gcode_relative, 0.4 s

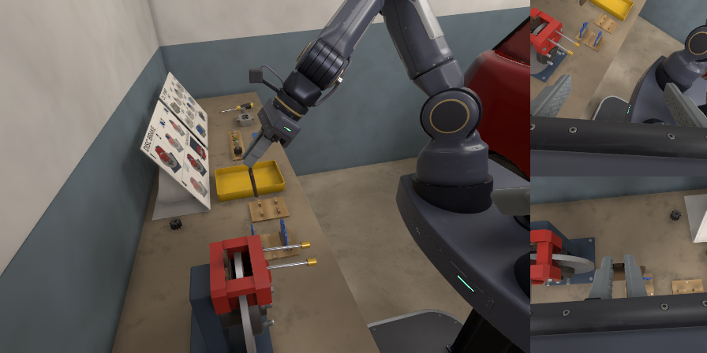R 511 -211 1090, 66 -2 -76, -3 -100 0, 13. L 299 165 1259, 10 -77 -63, -92 -31 24, 110. Base. Camera 566 319 1400, -13 -82 -56, -98 20 -7

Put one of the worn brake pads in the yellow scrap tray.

T1 G91 G1 X-17.1 Y-83.1 Z-38.6 A-0.2 B2.1 C-0.3 S0.5
